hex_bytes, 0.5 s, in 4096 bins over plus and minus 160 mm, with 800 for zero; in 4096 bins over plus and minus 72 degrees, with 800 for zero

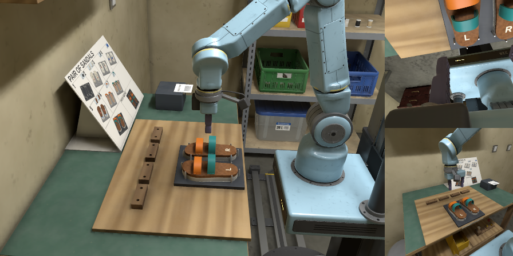R 51 511 851, 2 100 0, 6 0 100, 66. Camera 718, 1 52 86, 100 -2 0

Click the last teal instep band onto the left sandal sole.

8038037F47FB82880D165
